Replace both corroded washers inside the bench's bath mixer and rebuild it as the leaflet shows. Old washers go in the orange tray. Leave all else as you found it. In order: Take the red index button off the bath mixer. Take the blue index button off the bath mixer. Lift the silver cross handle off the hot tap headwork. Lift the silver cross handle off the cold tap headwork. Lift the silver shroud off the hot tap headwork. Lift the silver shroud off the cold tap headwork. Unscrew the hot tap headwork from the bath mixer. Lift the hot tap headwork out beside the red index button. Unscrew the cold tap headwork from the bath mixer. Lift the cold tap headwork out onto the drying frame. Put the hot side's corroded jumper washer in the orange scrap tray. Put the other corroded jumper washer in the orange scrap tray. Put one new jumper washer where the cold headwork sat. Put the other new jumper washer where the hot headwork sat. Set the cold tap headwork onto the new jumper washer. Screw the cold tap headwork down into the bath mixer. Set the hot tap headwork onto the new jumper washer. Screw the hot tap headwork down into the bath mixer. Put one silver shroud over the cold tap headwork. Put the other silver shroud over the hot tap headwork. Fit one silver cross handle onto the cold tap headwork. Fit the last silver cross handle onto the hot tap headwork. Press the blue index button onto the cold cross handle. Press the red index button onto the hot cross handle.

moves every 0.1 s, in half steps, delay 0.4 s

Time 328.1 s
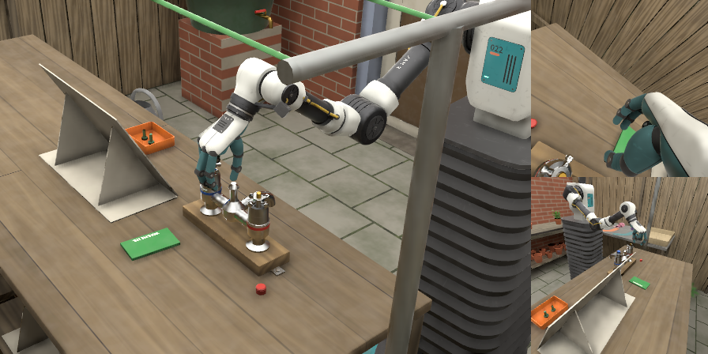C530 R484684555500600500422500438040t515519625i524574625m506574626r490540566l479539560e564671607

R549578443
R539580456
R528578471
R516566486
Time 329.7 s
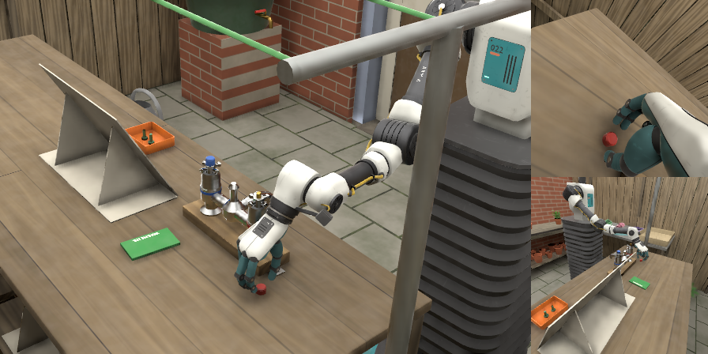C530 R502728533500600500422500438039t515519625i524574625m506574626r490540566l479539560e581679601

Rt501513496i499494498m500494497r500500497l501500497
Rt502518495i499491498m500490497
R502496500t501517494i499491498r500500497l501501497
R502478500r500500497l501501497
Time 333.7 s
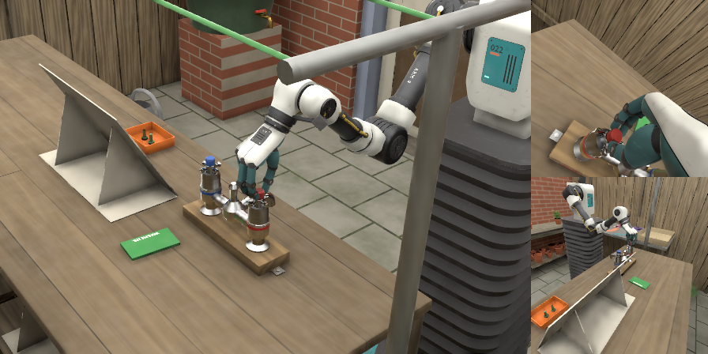C530 R501690564499600500422499438013t515532624i524562625m507560625r490543556l478542551e574686615

R504498498m499492497
R502494498t502518494i498490497
R502490498
Rt502512497i499493498m500495498
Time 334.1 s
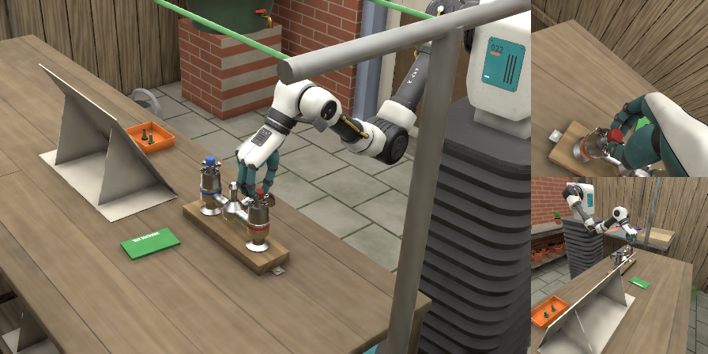C530 R501691564499600499422499438013t515533623i524562624m506560624r490543556l478542551e575686615

Rt502513496i499492498m500494497
Rt502516495m500493497
Rt502518494i499490497m500492497
Rt502519493m500492496
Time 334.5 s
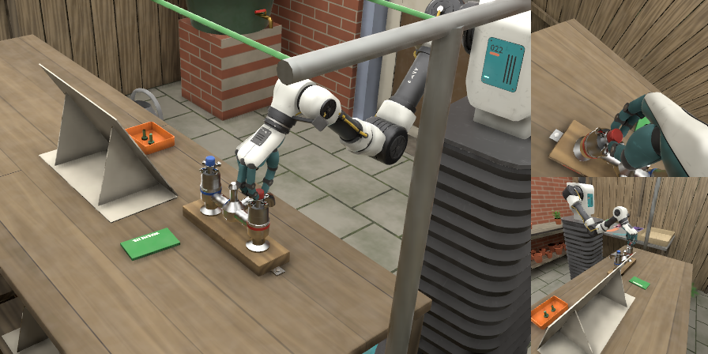C530 R501690564500600500422500438014t515533624i523562625m506561625r490543556l478542551e574686615

R504496500t502520493i498489496m500490496
R504498500t501515495i499491497m500493497
Rt500505499i500497499m500498499
Rt500499500i500501500m500501500
Rt500497500i500504500m500503500
Rt500495500i500505500m500505500
R502498498t500487500i500512500m500513500r500499502l500498504
R502498498t500489500i500509500r500498506l500499503
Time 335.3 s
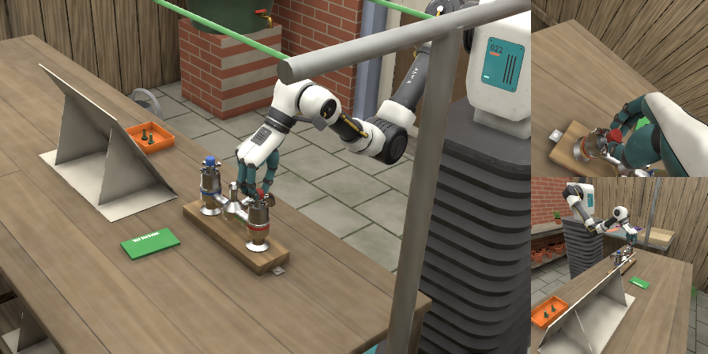C530 R501690564500600500422500438016t515531624i524563625m506562625r490543556l478542551e574686615

Rt500493500m500507500r500499504l501498506
Rr500499503l501500503
R504490500t500492500i499507500m500507500r500500502l500500503
R504464500t500481500i499519500m500519500l500500502
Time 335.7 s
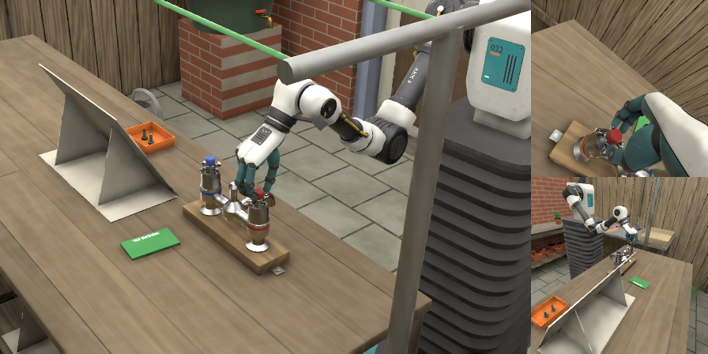C530 R501690564500600500422500438036t515521624i524573625m506573625r490541558l478540553e574686615

R502446514t500479500i500520500m500520500r500500502
R504450549r500500502
R508466584r500500502l501500501
R510478604m500502500r500500502
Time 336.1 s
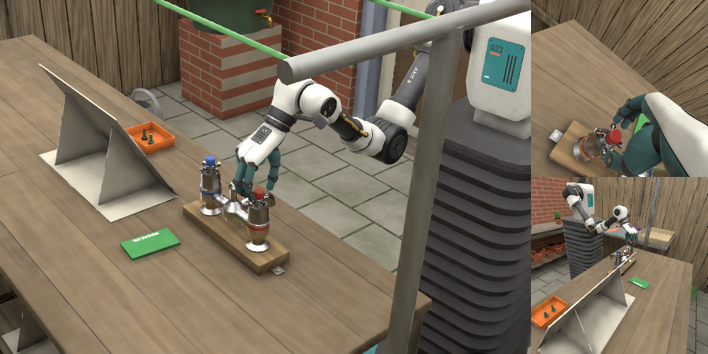C530 R501687564500600500422500438054t515512624i524582626m506582626r490541562l478540557e574685614

R509482610
R509484608l500499501
R511486596r500499501
R510490572
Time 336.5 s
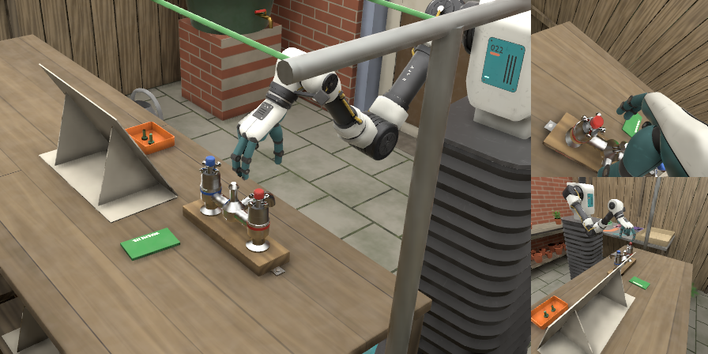C530 R502679581499600500422499438083t515497624i524595625m506596625r490541565l479540559e568686625

R507494545
R504496521
hold
hold
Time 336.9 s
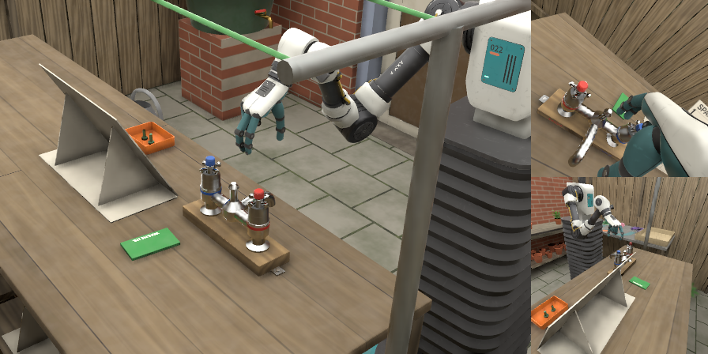C530 R503677598499600500422499438083t515497624i524595625m506596625r490540566l478539560e560686653

hold
hold
hold
hold
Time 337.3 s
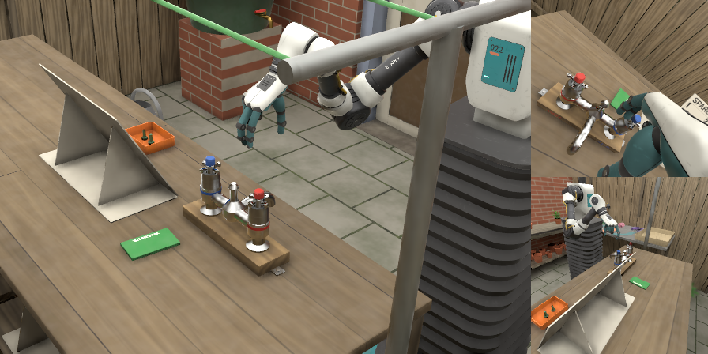C530 R503676601500600500422500438083t515497624i524595625m506596625r490540566l478539560e558685659

hold
hold
hold
hold
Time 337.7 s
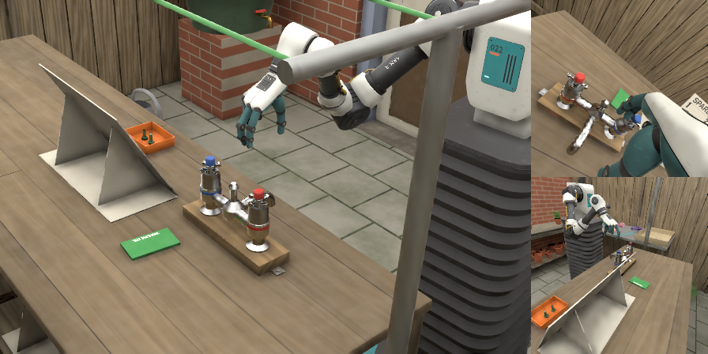C530 R503676601500600500422500438083t515497624i524595625m506596625r490540566l478539560e558685659

hold
hold
hold
hold
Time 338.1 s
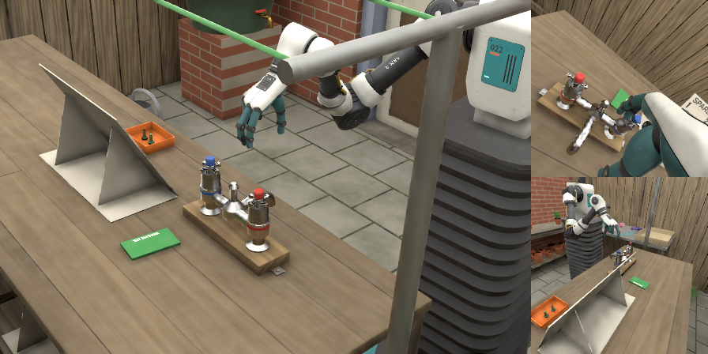C530 R503676601500600500422500438083t515497624i524595625m506596625r490540566l478539560e558685659

done
